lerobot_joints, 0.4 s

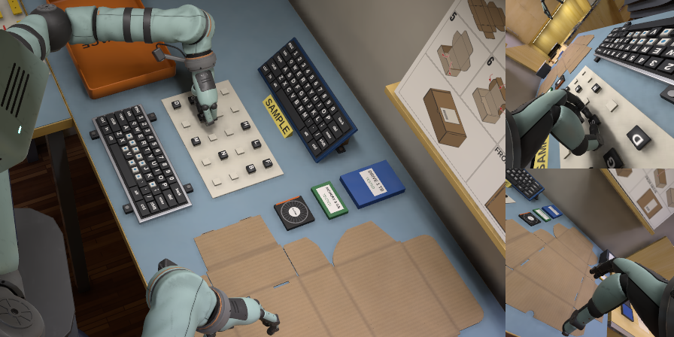R joints 71 96 -38 139 -132 92 -140, 445 -260 202, 0 0 -100, 100 0 0, 81, tips 13 -10 103, 18 89 104, 3 90 105. L joints 44 63 -23 83 128 -92 -38, 532 323 9, 1 0 -100, -18 98 0, 6, tips 15 -25 90, 16 -51 91, 5 -36 61. Torso joints 161. Base. Camera 238 -795 1393, 21 56 -80, 96 -26 7
{"right_j1.pos": 70.6, "right_j2.pos": 96.3, "right_j3.pos": -37.7, "right_j4.pos": 138.6, "right_j5.pos": -131.6, "right_j6.pos": 92.0, "right_j7.pos": -140.3, "right_grip.pos": 100, "right_thumb_x.pos": 12.6, "right_thumb_y.pos": -10.3, "right_thumb_z.pos": 103.3, "right_index_x.pos": 17.8, "right_index_y.pos": 89.0, "right_index_z.pos": 104.3, "right_middle_x.pos": 3.4, "right_middle_y.pos": 89.6, "right_middle_z.pos": 105.3, "left_j1.pos": 43.5, "left_j2.pos": 63.0, "left_j3.pos": -23.3, "left_j4.pos": 83.4, "left_j5.pos": 127.9, "left_j6.pos": -92.1, "left_j7.pos": -38.2, "left_grip.pos": 8, "left_thumb_x.pos": 14.7, "left_thumb_y.pos": -24.6, "left_thumb_z.pos": 89.8, "left_index_x.pos": 15.5, "left_index_y.pos": -50.6, "left_index_z.pos": 90.7, "left_middle_x.pos": 5.1, "left_middle_y.pos": -36.2, "left_middle_z.pos": 61.3, "t1.pos": 161.1, "forward.pos": 0.0, "left.pos": 0.0, "turn_left.pos": 0.0}

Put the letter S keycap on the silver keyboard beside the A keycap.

{"right_j1.pos": 70.6, "right_j2.pos": 96.3, "right_j3.pos": -37.6, "right_j4.pos": 138.6, "right_j5.pos": -131.6, "right_j6.pos": 92.0, "right_j7.pos": -140.3, "right_grip.pos": 100, "right_thumb_x.pos": 12.6, "right_thumb_y.pos": -10.3, "right_thumb_z.pos": 103.3, "right_index_x.pos": 17.8, "right_index_y.pos": 89.0, "right_index_z.pos": 104.3, "right_middle_x.pos": 3.4, "right_middle_y.pos": 89.6, "right_middle_z.pos": 105.3, "left_j1.pos": 43.6, "left_j2.pos": 63.6, "left_j3.pos": -23.3, "left_j4.pos": 84.2, "left_j5.pos": 128.3, "left_j6.pos": -92.1, "left_j7.pos": -37.5, "left_grip.pos": 4, "left_thumb_x.pos": 14.7, "left_thumb_y.pos": -26.4, "left_thumb_z.pos": 89.2, "left_index_x.pos": 15.2, "left_index_y.pos": -47.9, "left_index_z.pos": 90.3, "left_middle_x.pos": 5.1, "left_middle_y.pos": -36.2, "left_middle_z.pos": 57.5, "t1.pos": 161.1, "forward.pos": 0.0, "left.pos": -0.1, "turn_left.pos": 0.0}
